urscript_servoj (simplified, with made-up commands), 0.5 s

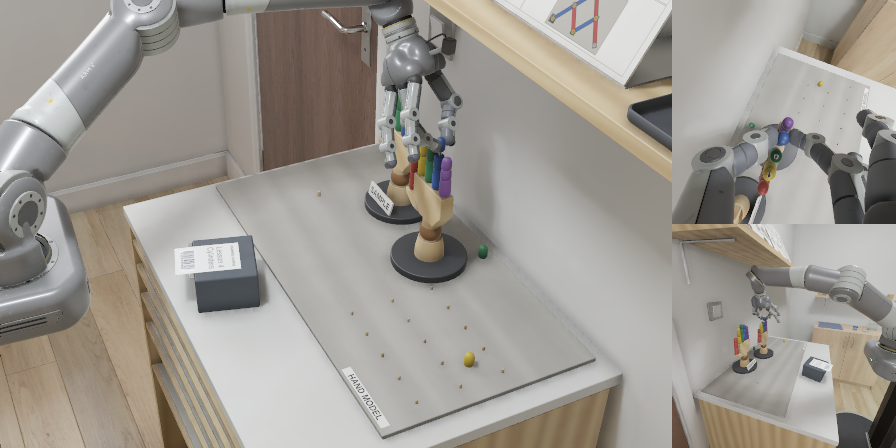R joints -41 64 -73 59 2 88 123, 783 -11 281, 16 -55 -82, -93 -36 6, 9, tips 0 -18 175, 30 95 176, 0 14 178, -30 95 176. Torso joints 735. Base. Camera 100 -1262 1127, 30 75 -59, 93 -37 0
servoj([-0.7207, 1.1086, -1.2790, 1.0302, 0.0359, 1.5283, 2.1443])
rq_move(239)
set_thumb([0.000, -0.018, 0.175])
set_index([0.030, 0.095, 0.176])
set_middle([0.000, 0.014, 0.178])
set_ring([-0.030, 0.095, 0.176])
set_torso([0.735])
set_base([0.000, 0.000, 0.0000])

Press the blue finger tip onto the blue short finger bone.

servoj([-0.7265, 1.1242, -1.2710, 1.0534, 0.0572, 1.4925, 2.1622])
rq_move(255)
set_thumb([0.000, 0.007, 0.162])
set_middle([0.000, -0.025, 0.153])
set_ring([-0.030, 0.094, 0.176])
set_base([0.000, 0.000, -0.0001])
